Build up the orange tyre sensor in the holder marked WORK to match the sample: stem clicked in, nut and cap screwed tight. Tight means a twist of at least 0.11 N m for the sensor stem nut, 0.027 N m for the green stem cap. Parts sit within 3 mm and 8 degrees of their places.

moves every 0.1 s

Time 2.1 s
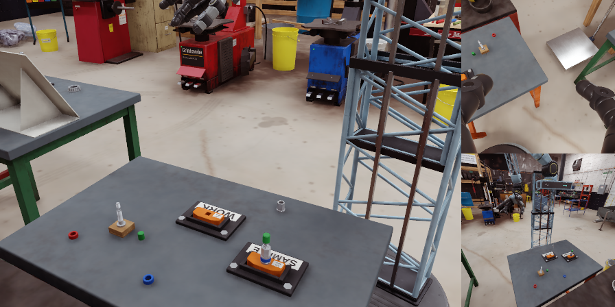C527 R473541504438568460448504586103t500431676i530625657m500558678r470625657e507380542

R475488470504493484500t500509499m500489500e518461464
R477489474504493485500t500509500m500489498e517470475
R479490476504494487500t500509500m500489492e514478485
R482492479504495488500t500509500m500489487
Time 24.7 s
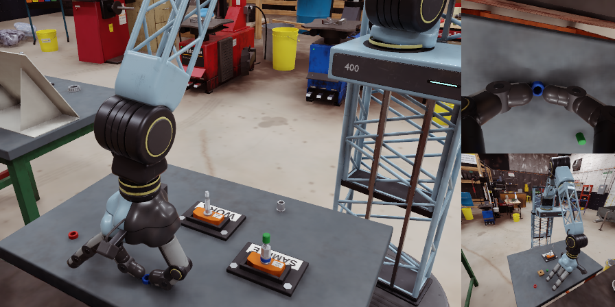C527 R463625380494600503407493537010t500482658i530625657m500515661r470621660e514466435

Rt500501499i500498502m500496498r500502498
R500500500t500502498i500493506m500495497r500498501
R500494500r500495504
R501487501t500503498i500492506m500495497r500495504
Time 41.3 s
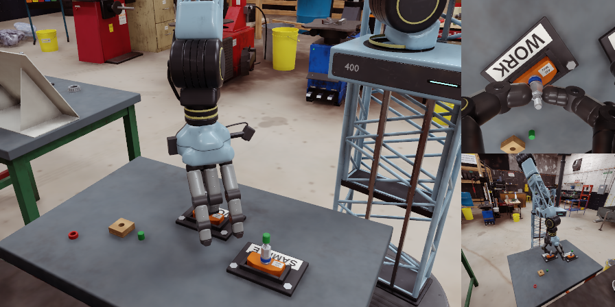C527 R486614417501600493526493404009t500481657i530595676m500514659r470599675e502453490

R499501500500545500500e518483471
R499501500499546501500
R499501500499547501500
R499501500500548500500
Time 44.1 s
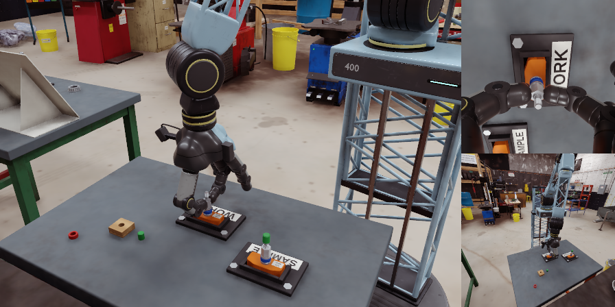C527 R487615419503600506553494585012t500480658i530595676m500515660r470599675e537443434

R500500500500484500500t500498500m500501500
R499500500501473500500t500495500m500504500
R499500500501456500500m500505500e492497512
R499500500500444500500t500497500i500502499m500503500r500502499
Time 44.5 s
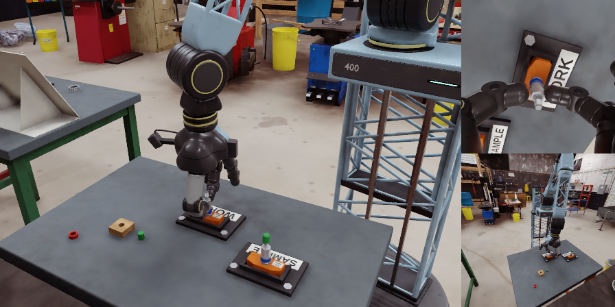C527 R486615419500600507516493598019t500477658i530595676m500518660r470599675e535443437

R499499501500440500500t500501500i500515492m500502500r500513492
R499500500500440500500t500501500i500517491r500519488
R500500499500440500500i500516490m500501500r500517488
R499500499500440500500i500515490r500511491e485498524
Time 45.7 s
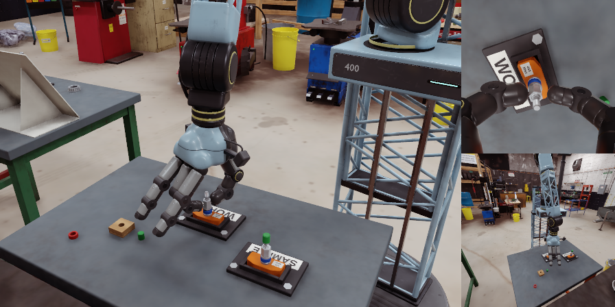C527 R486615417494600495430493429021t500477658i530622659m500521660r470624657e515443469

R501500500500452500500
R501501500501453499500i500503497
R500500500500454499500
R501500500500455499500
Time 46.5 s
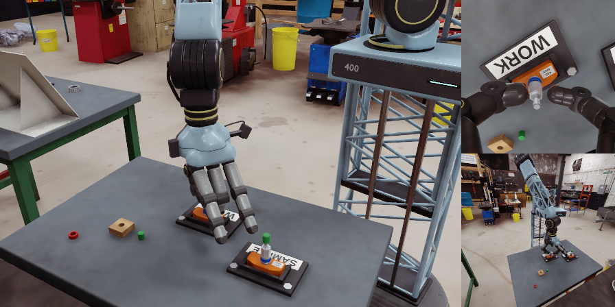C527 R487615417502600494546493412021t500477658i530622659m500521660r470624657e499457495

R501500501500455500500e485522521
R500500500500455500500
R500501500501456500500
R500501501501456500500e489520511
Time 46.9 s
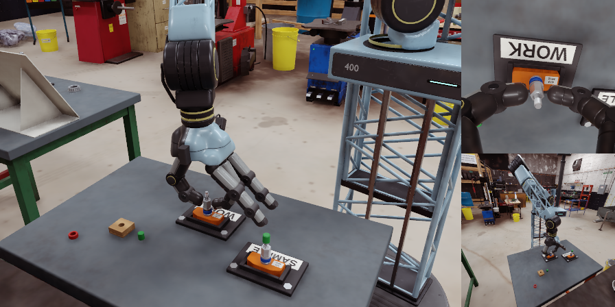C527 R487615418506600497593494465021t500477658i530622659m500521660r470624657e493465503

R501500500500455500500
R500500501500455499500
R500500501501455500500e492516506
R500500500501454500500
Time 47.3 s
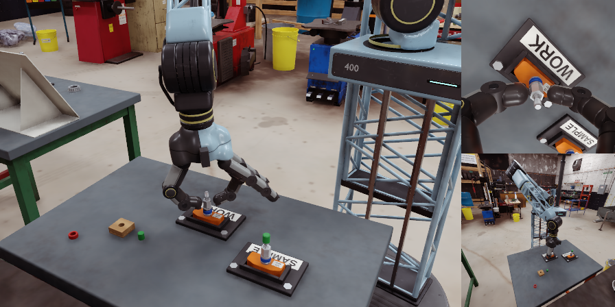C527 R487615418506600502595494529021t500477658i530622659m500521660r470624657e489473507

R499500500500454500500
R499500501500454500500e495511503
R500500500501455500500
R500500500501469500500
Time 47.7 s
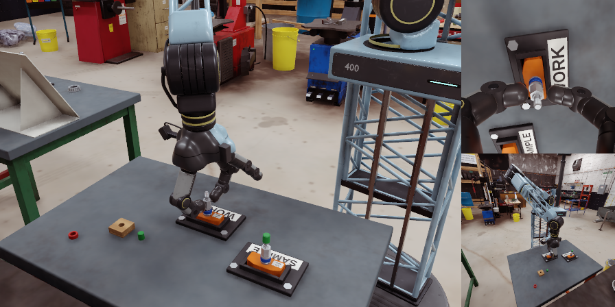C527 R487615419504600506557493582021t500477658i530622659m500521660r470624657e487478508

R500500499500487500500
R500500500
R500500501500500500500
hold
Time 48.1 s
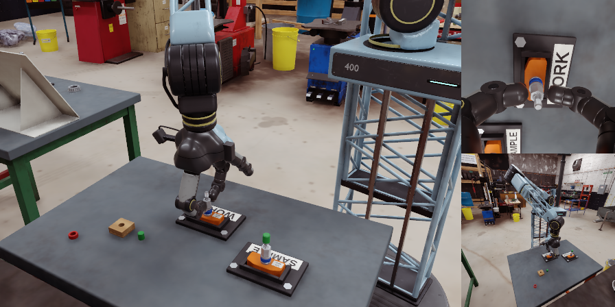C527 R486615419503600506547493588021t500477658i530622659m500521660r470624657e487478508

Rt500501500i500502498m500499500
R500500500500502500500t500505500m500495500
R500500500500503500500
R500499499500504500500t500504500i500503497m500495500e499503502
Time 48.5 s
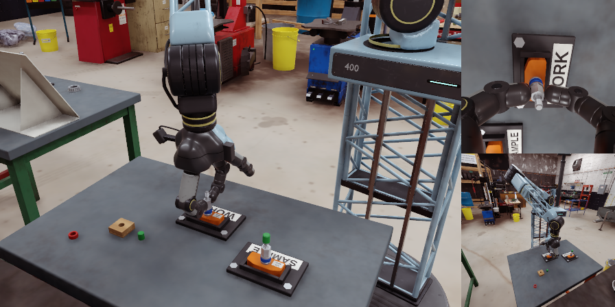C527 R486615418503600506549493587013t500480658i530621660m500517660r470624657e487478508

R501499500500504500500t500503500m500495500e500501501
R501500500500505500500t500499500m500499499e500500501
R501500500500507500500t500500499i500503498m500497498r500498502
R500500500500517500500t500502498i500499501m500494496r500494505
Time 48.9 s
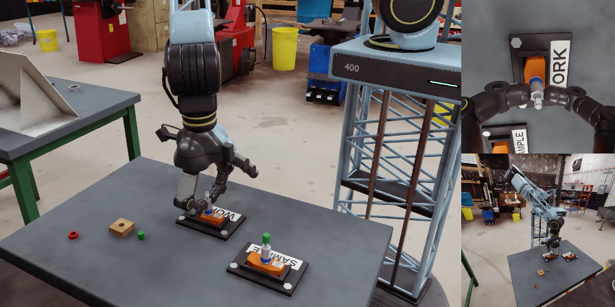C527 R487615418504600506557493582011t500480658i530622660m500515660r470624658e487478508

R500500500500528500500t500504497i500494505m500493496r500493506
R501500499499538500500t500504498i500492506m500494497r500492506e504491498
R501500499500543501500t500505498i500491507m500494497r500492506e504490498
R501500500500545500500i500493505r500492506
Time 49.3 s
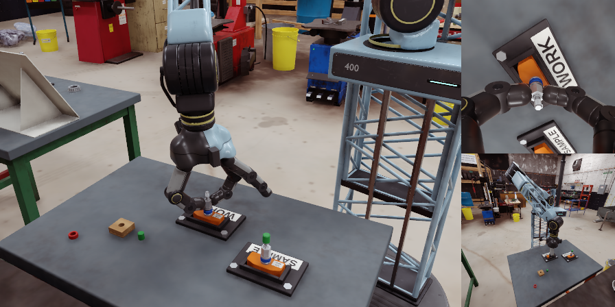C527 R487615418506600503592494539009t500481657i530613667m500514659r470614665e488475507

R500500499500545500500i500492505r500492505
R500500499499546500500i500495503r500492505e508485494
R501500499499545501500i500495503r500492505
R501500499500544500500i500494503r500492505e509484492
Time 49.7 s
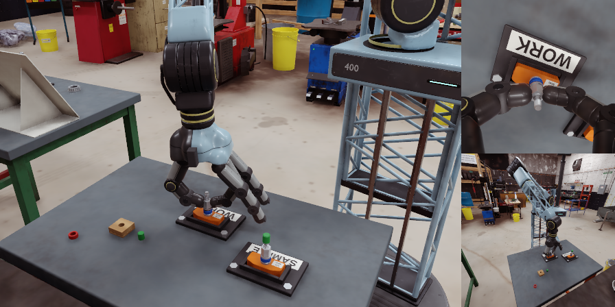C527 R487615418506600498597494475009t500481657i530606671m500514659r470604672e492468504

R501500499500544500500r500492504
R500500499500544500500i500495502r500494503e510483488
R500500499500544500500i500495502r500495502
R500500499499544500500i500495502r500496502
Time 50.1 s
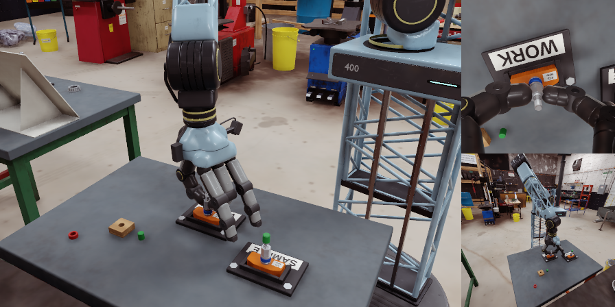C527 R487615417504600495563493422009t500482657i530598675m500514659r470597675e496461499

R499500499499544501500e515480479
R500500499500544500500
R500500500500544500500
R499500499500544500500
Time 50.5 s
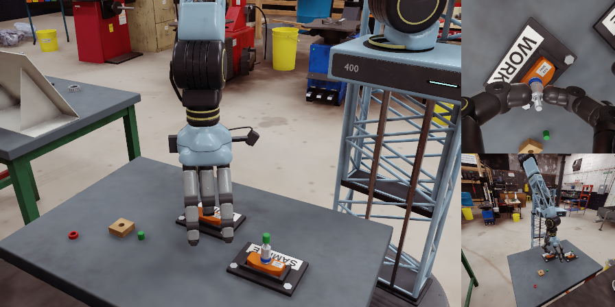C527 R487615417500600493504493400009t500482657i530596675m500514659r470594677e503452489

R499500499500545500500
R499500500500546500500e519484468
R499500500500547501500
R499500500500548501500
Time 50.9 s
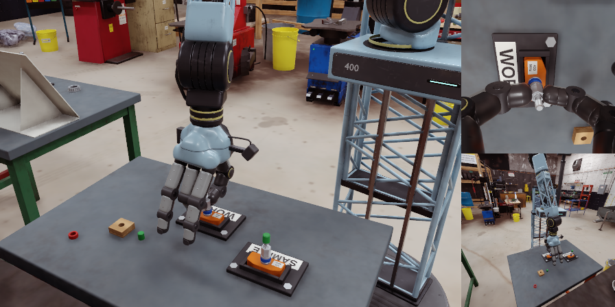C527 R486615417496600494448493415009t500482657i530596676m500514659r470594677e511445475

R500500500500550500500e522490466
R499500500500552500500
R499500501500554500500
R499500500500555501500e521495467
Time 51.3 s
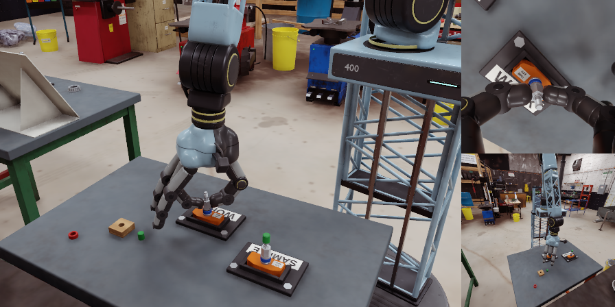C527 R486615418493600499402493483009t500482657i530596676m500514659r470594677e520442461

R500500501500557501500
R500500502500558500500
R500500501500559500500
R500500501500559500500e515502475
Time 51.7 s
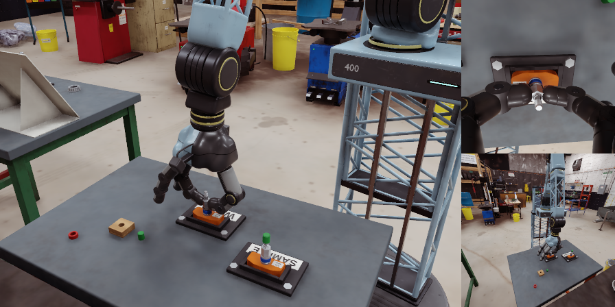C527 R486615418494600504422493562009t500482657i530596676m500514659r470594677e527441450

R501500501500559500500
R501501501500559500500
R501501500500559500500e511504480
R501500500500559500500
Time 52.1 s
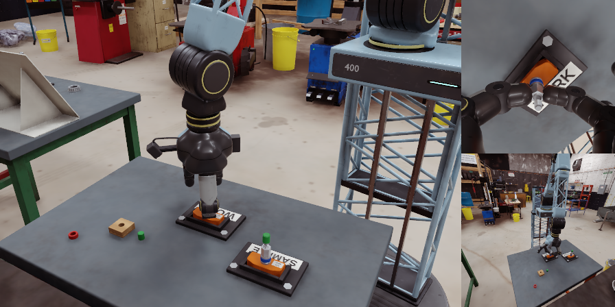C527 R486615419499600507496493600009t500482657i530596676m500514659r470594677e533442441

R501500501500559500500
R501500500500555500500e508504485
R501500499500535500500
hold
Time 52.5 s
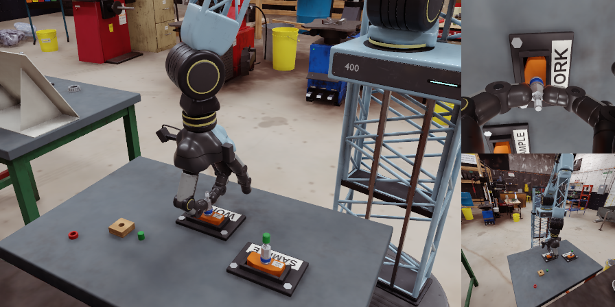C527 R487615419503600505557494582009t500482657i530596676m500514659r470594677e536443436

hold
hold
R500499501500498500500t500502499m500497499
R500499501500497500500t500499500m500499500
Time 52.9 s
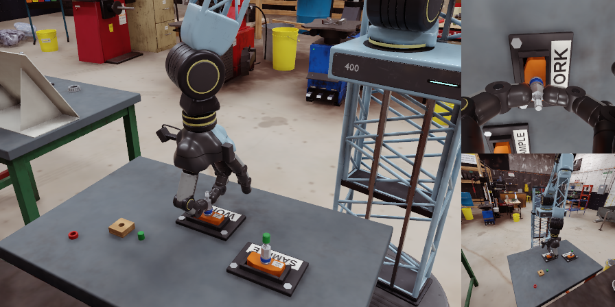C527 R487615419503600506555494583010t500481657i530596676m500515660r470594677e536443436

R500499501500496500500m500501500
R500500500500494500500t500499500
R500500500500487500500t500499500
R499500500500477500500t500499500m500501500
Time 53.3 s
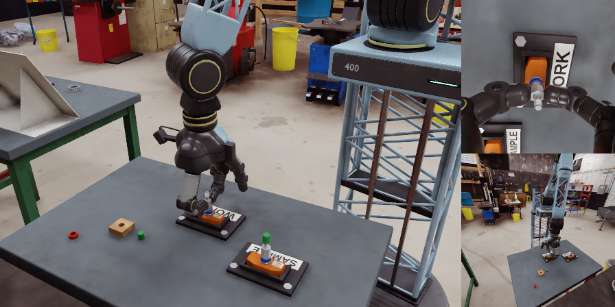C527 R487615419502600506542493590013t500480657i530596676m500516660r470594677e536443436

R499500501501461500500t500496500m500504500
R499500500501447500500t500495499m500505499e491497515
R499499500500441500500t500497500m500503500
R499499500500440500500t500499500i500507497r500507497
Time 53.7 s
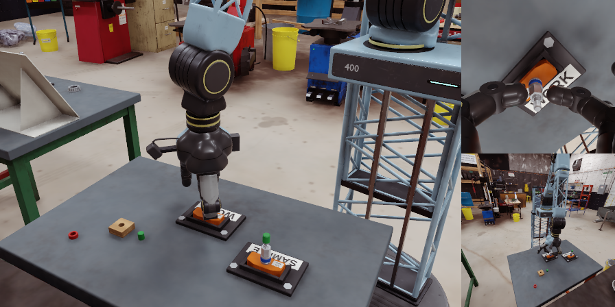C527 R486615419498600507469493595021t500476657i530596675m500520659r470595676e532442442

R500500500500440500500t500501501i500517490r500517491
R500500498500439500500i500519488m500501500r500517490
R499500499500440500500i500518488r500516490e484498525
R499500500500440500500i500513491r500514490
